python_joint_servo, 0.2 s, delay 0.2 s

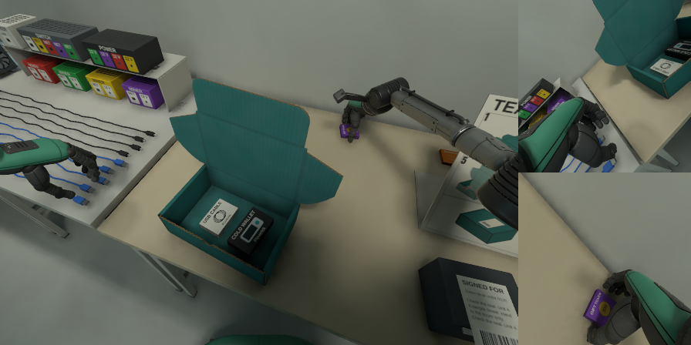R joints 76 30 -72 44 57 -44 25, 730 -289 798, 2 0 -100, 100 -8 2, 78, tips 15 0 125, 21 93 125, 4 93 126, -12 94 121, -28 95 107. L joints 39 106 -49 119 116 -30 -33, 427 364 902, 7 -4 -100, -82 57 -8, 35, tips 15 -22 124, 21 -72 125, 4 -72 125, -13 -73 121, -28 -74 109. Torso joints 232. Base. Head 0 42. Camera 143 0 1279, 64 0 -77, 0 -100 0
right.servo_j([1.319, 0.516, -1.265, 0.768, 0.995, -0.776, 0.442])
right.gripper.move(0.078)
right.move_thumb(0.015, 0.000, 0.125)
right.move_index(0.021, 0.093, 0.125)
right.move_middle(0.004, 0.093, 0.126)
right.move_ring(-0.012, 0.094, 0.121)
right.move_little(-0.028, 0.095, 0.107)
left.servo_j([0.676, 1.848, -0.863, 2.076, 2.027, -0.520, -0.569])
left.gripper.move(0.035)
left.move_thumb(0.015, -0.022, 0.124)
left.move_index(0.021, -0.072, 0.125)
left.move_middle(0.004, -0.072, 0.125)
left.move_ring(-0.013, -0.073, 0.121)
left.move_little(-0.028, -0.074, 0.109)
torso.move(0.232)
base.move(0.000, 0.000, 0.000)
head.move(0.000, 0.734)

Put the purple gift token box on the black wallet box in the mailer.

right.servo_j([1.318, 0.516, -1.265, 0.767, 0.993, -0.775, 0.443])
right.gripper.move(0.069)
right.move_thumb(0.015, 0.004, 0.125)
right.move_index(0.021, 0.088, 0.125)
right.move_middle(0.004, 0.089, 0.126)
right.move_ring(-0.012, 0.088, 0.121)
right.move_little(-0.028, 0.091, 0.109)
left.move_index(0.021, -0.071, 0.125)
head.move(0.002, 0.734)
